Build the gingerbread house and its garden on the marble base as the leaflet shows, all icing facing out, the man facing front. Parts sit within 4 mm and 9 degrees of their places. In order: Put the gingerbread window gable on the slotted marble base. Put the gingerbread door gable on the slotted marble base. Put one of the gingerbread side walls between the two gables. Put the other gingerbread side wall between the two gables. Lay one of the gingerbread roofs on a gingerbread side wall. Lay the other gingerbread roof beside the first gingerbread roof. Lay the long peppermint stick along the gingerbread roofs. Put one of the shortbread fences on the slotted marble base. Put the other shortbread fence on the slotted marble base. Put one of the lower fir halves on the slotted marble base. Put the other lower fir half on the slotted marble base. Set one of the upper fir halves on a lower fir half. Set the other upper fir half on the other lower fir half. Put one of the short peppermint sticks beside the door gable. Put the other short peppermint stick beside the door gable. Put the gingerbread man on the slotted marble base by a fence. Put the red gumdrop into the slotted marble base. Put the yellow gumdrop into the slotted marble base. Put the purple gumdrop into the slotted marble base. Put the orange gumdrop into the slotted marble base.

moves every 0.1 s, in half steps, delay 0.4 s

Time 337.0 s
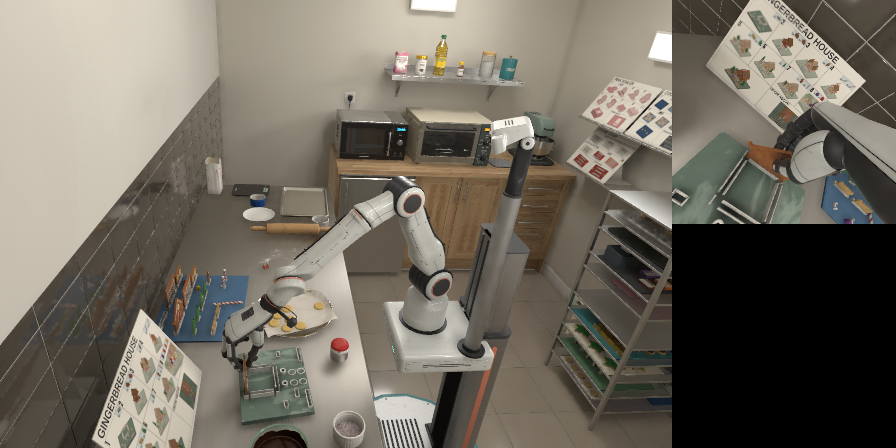C527 R448748495499600500405499468005t522553677i534581678m509578678r486561579l469560573e558628547

Rr500499506l502497508
Rr500500504
Rr500500503l500499503
R503494503t500497500i500502500m500503500r500500503l500500503
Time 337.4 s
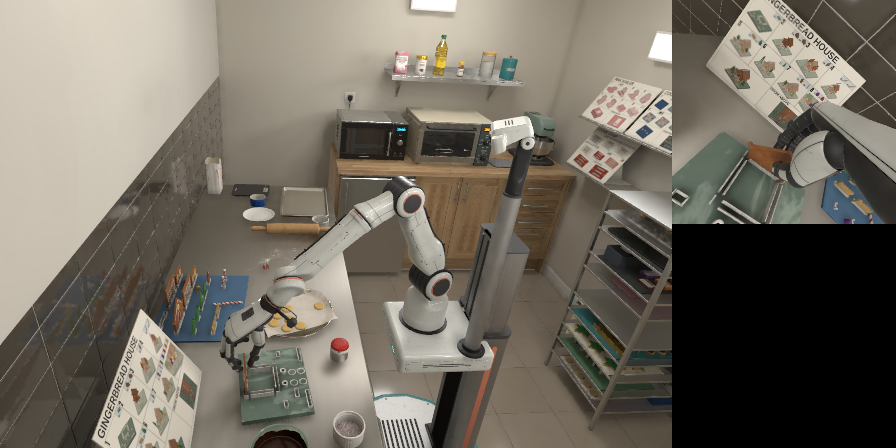C527 R448748495499600500405499468017t522547677i534586678m509585678r486557584l468559576e558629547

R503478503t499494500i500506500m500506500r500500503
R501458503r500500503
R501444503r500500503l501499501
R501442503t500499500
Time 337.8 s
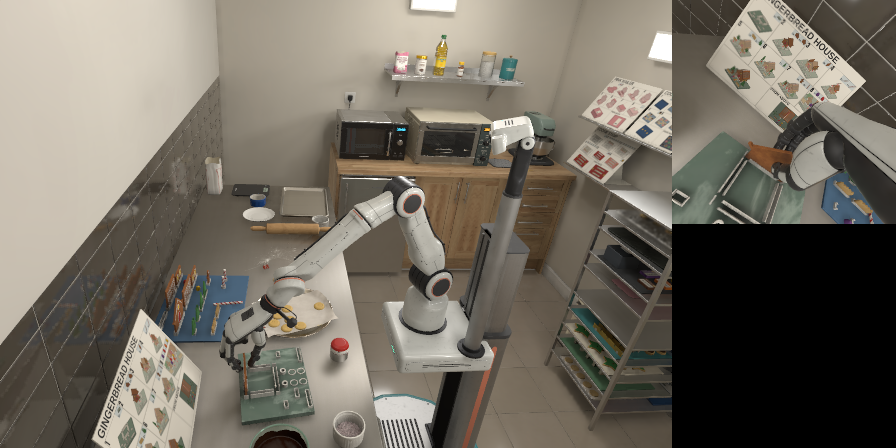C527 R449748495499600500405499468018t522547676i534586678m509586678r486557590l469556582e559628547

R499446502
R494454509502502501500
R474470526504504501500
R454484546504506501500t500503500i500497500m500496500
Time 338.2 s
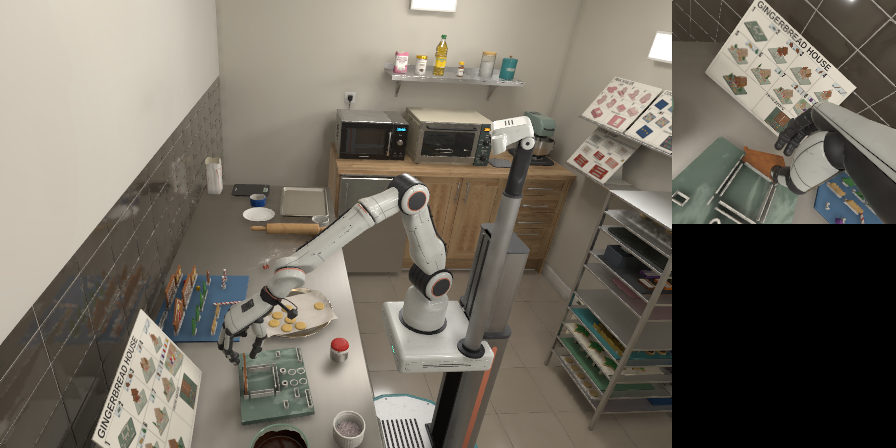C527 R448739495498600499405498469028t521542676i534591678m509591678r486557593l470556584e562627549

R436496563504506501500t500502500i499499500m500498500
R426494572506506502500t501506499i499497499m500497499r500500498l500500498
R425496574506506502500t500499500i500499500m500499500r500500501l501500500
R424496573505508504500t500503499i500498499m500497499r500500499l500500499
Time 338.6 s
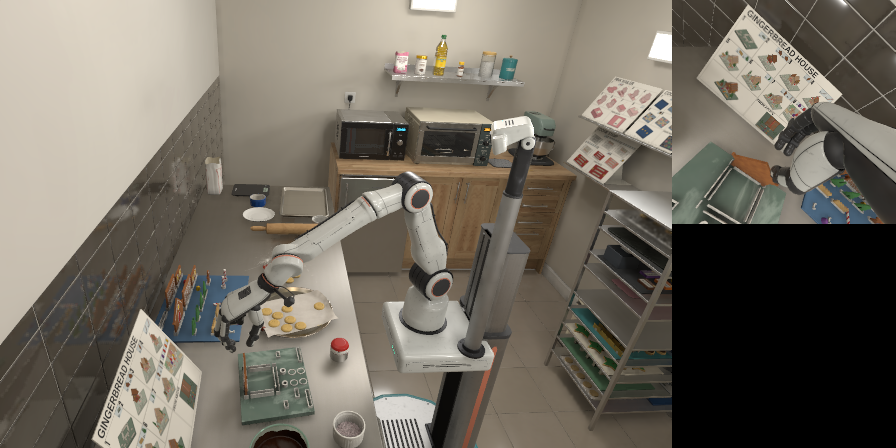C527 R445731499498600501404498470028t521542676i534591678m509591678r486557593l470555585e564626550

R423498575507508505500t500500501i500500501m500499500r500500501l500500501
R424498573507506505500t500501500i499500500
R424498571507506505500t500504499i500498500m500498499r500500498l500501499
R422498572507506505500t499500500i500499500m500501500r500500501l501500500
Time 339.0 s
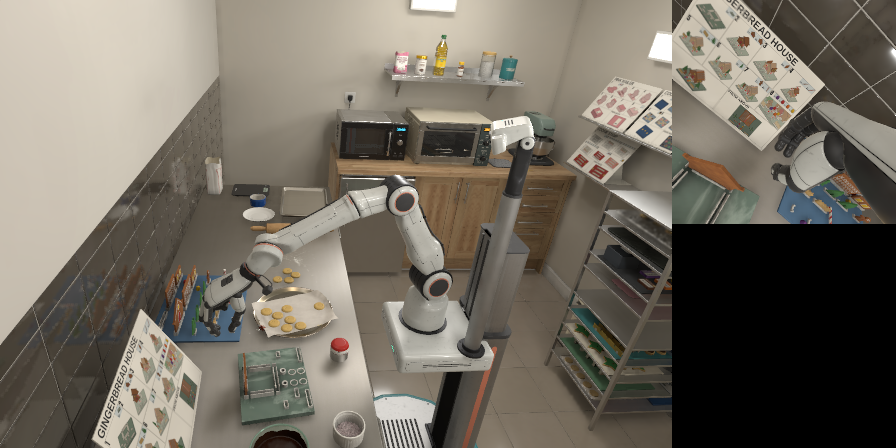C527 R428730514497600505403499475022t521545676i534589678m509588678r486557593l470555584e555629551

R424500573505508504500t500499500
R423502575507508505500t500498501m500501501
R424504573507506505500
R423506568507506505500
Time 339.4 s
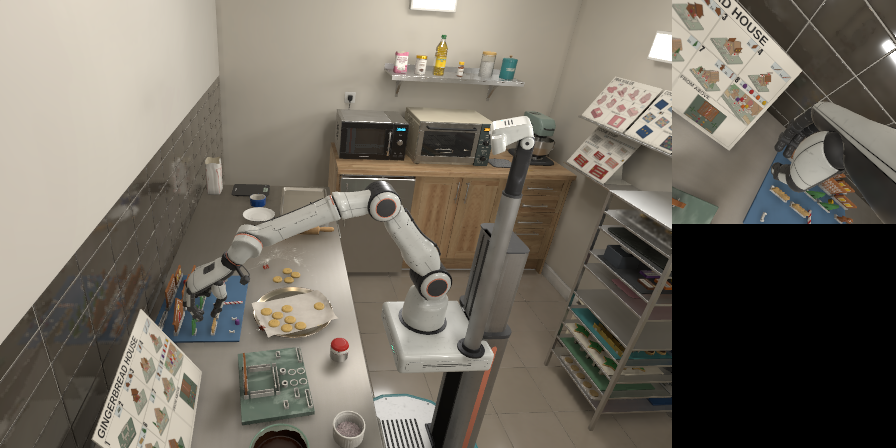C527 R411730529496599509402498479018t522547676i533587678m509586677r486557592l469556584e544636553

R423510568507506505500
R426514567507508505500
R440518553507506505500
R457520539505504504500
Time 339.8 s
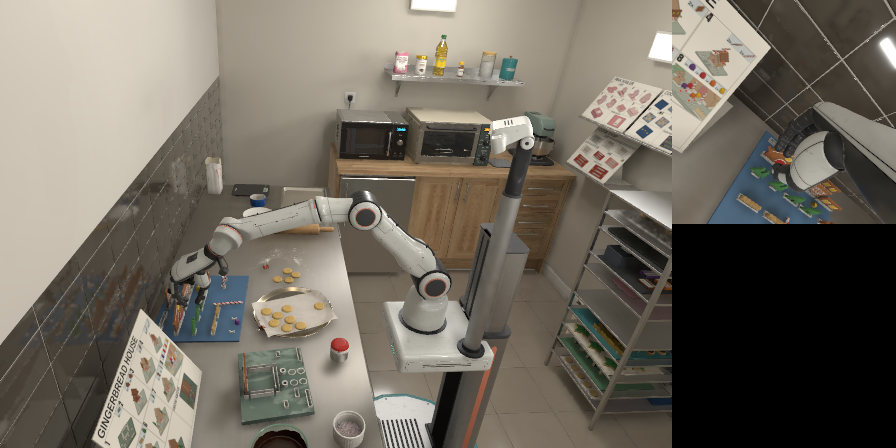C527 R394731545496599514401498484020t521546677i533588678m509587678r486557594l470555584e531646557

R477512519
hold
hold
R503496499501500503500
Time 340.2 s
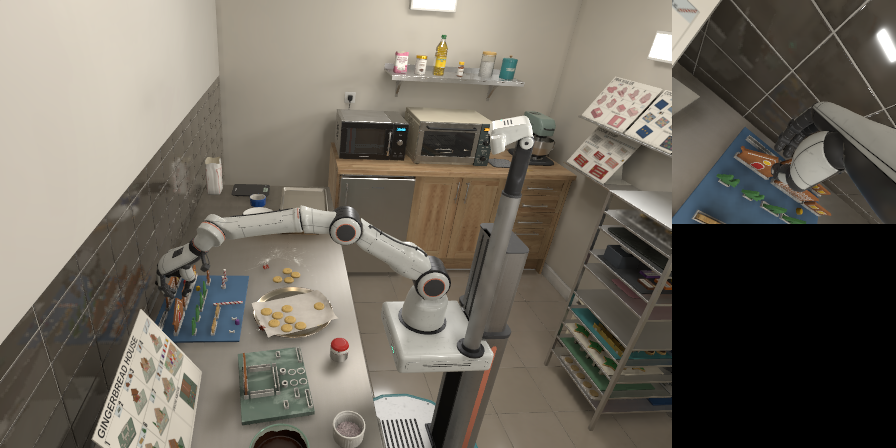C527 R379735559496598518401498489020t521546677i533588678m509587678r486557594l470555584e518662560

hold
R503500499
R503514499
R501528498501500503500
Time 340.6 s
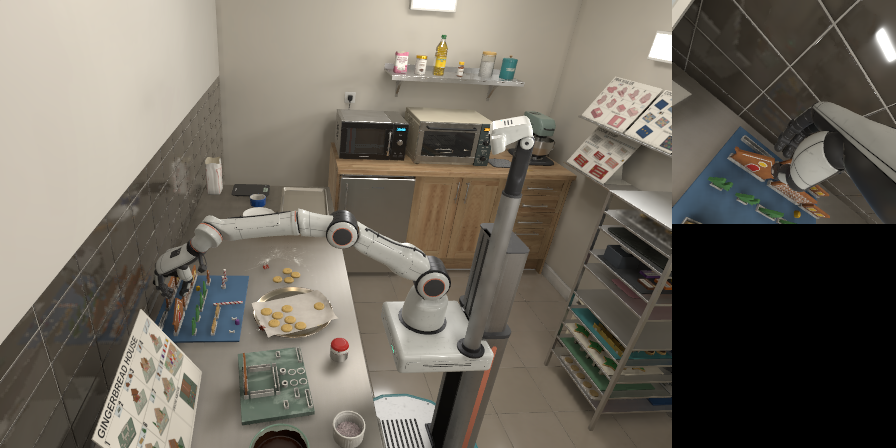C527 R377736560495598519401497489020t521546677i533588678m509587678r486557594l470555584e516666561

R503546499
R503552499
R502546501
R502530501
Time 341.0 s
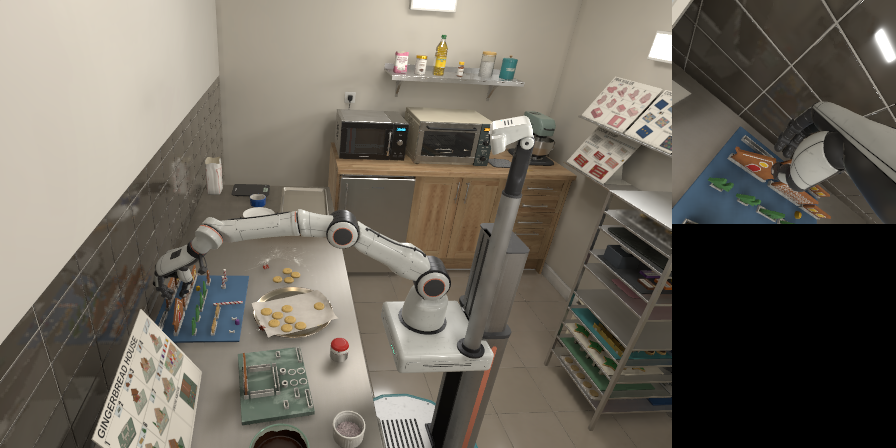C527 R377738560494598519401496490020t521546677i533588678m509587678r486557594l470555584e516665560

R504514501
hold
hold
Rt500503500i500497500m500497500
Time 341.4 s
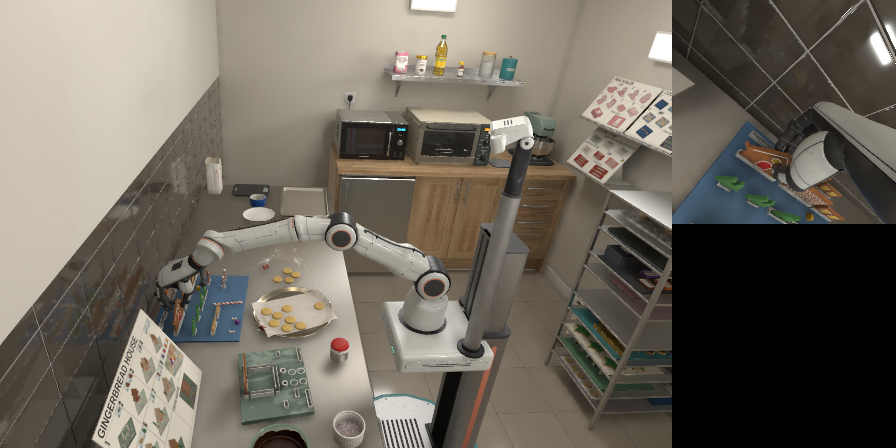C527 R377749560494598519401496489020t521546677i533588678m509587678r486557594l470555584e515667560

Rt500505500i500495500m500495500
Rt500505500i500495500m500495500
Rt500505500i500495500m500495500
Rt500504500i500495500m500495500
Rt500504500i500494500m500495500
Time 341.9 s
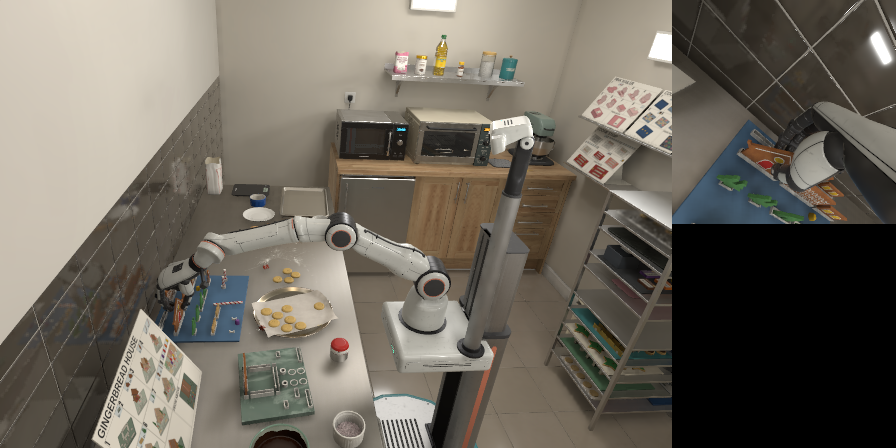C527 R377750560493598519401495489019t521546677i533587678m509586678r486557594l470555584e515667560

Rt500504500i500494500m500494500
Rt500501500m500499500
R502498501t500505499i500499499m499498499r500500499
Rt501509497i499498498m499497498r500500496l500501497
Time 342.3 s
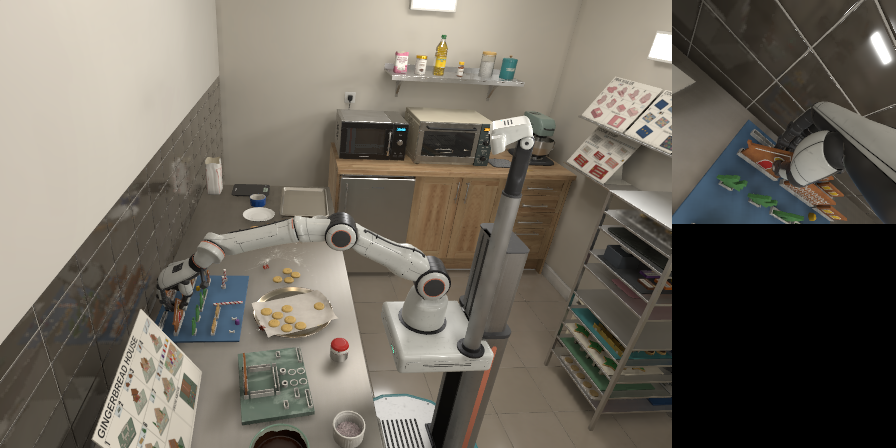C527 R377750560493598519401495489005t522553677i533580678m509579678r486557594l470555584e515667560

R502496501t501512496i499497498m499496497l501500496
R502476501t501510496i499496498r500500496l501501496
R504454500t501510496i499494498m500494497r500500496l501501496
R512436492t501510497r500500496
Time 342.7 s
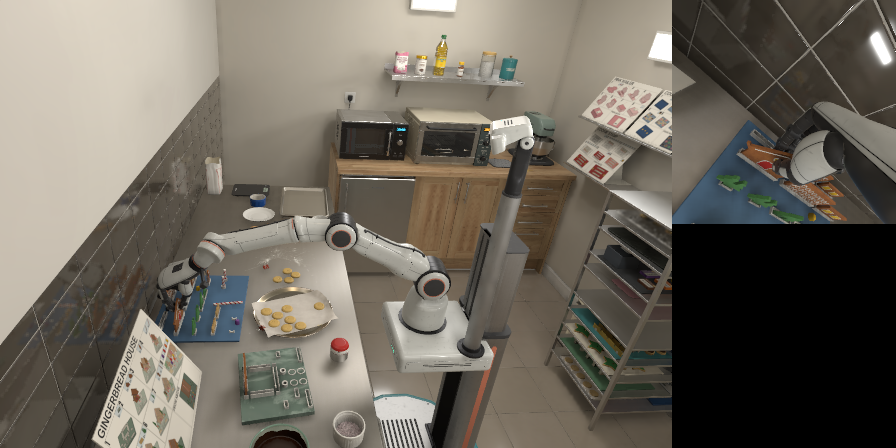C527 R377750560493598519401495489003t521553677i534577678m509577678r486557594l470555584e515668560

R526430483m500494498r500501496l500501497
R549436468500498500500r500501496l500501497
R574446456500496500500
R590460452501494498500r499501496l500501497
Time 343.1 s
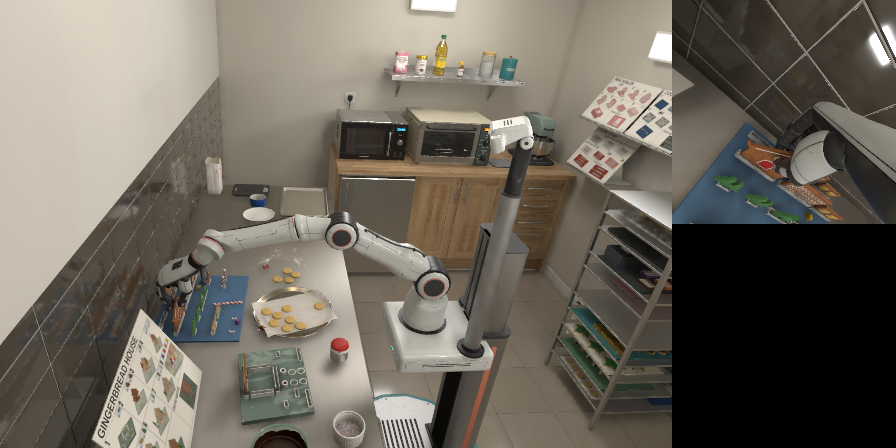C527 R377744559493598519401495490001t522554676i534577678m509577678r486557588l470557579e517664560

R597470457499494497500
R602478459499494497500r499501497l500501497
R602480461500496496500
R604484460500496496500r500502498l500501499
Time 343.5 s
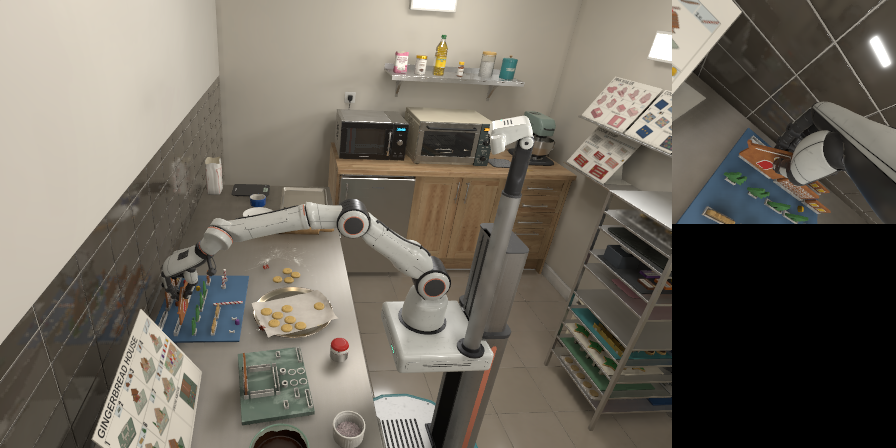C527 R389731552492598519401494487001t522554676i534577678m509577678r487558584l470558575e530647557

R602486459500494496500
R601492457500494496500
R598500453500496496500
R597510446500496496500
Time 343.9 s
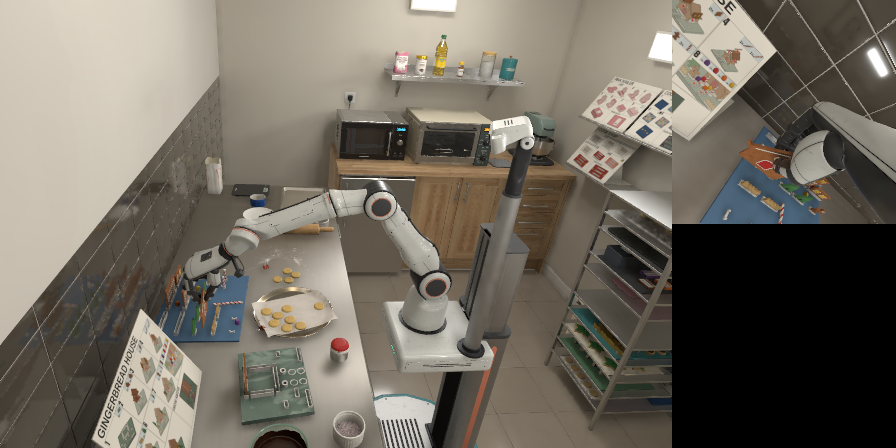C527 R408727543491598518402494484001t522554676i534577678m509577678r486558580l469559573e544635556

R594516443
R591522439501498496500
R587526438501496496500
R584532436
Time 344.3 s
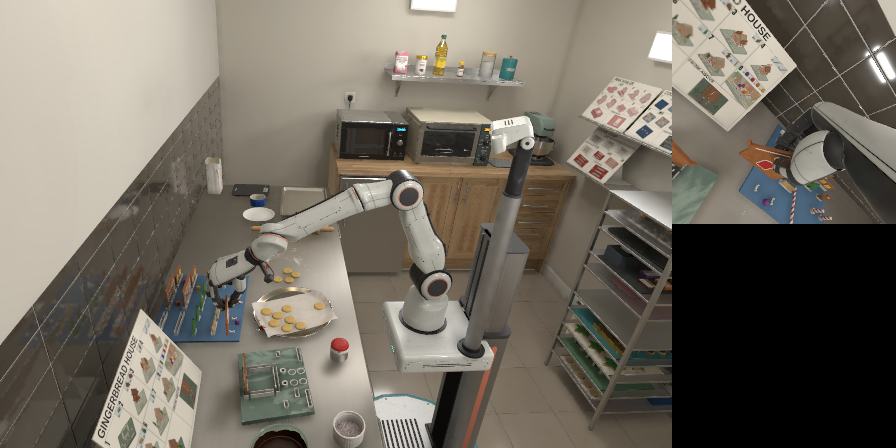C527 R432726532490598518402494479001t522554676i534577678m509577678r486560580l469560572e565625556

R582536434499498497500
R579540432
R574540435499498497500
R561536445
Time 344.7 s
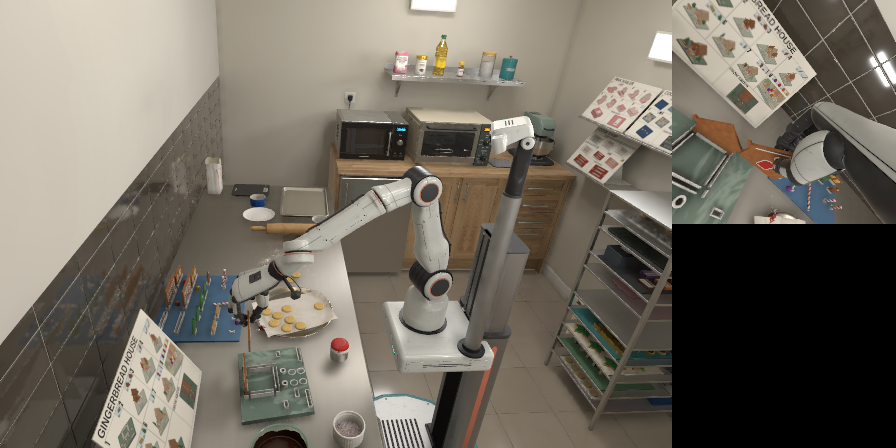C527 R451731519490598519403495477001t522554676i534577678m509577678r486560580l469560572e575622555

R542528461
R523516479
hold
hold
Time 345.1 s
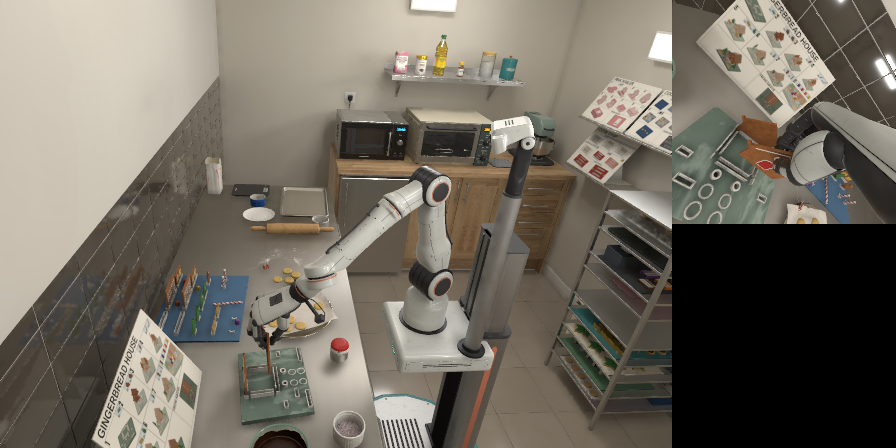C527 R466738506490598518403495476001t522554676i534577678m509577678r486560580l469560572e578621553

hold
R499504502500498500500
R499508502500496500500
R499512502
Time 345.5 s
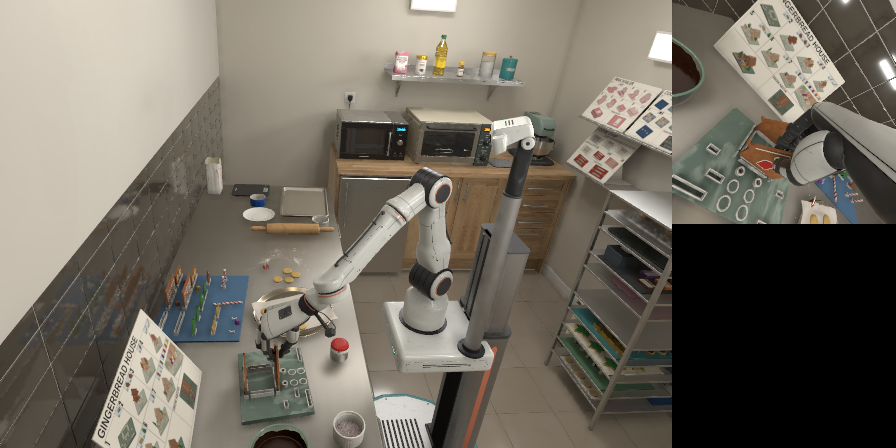C527 R472742500491598518403495476001t522554676i534577678m509577678r486560580l469560572e578622552

R499514502
R502520501
R503522503
R501514503
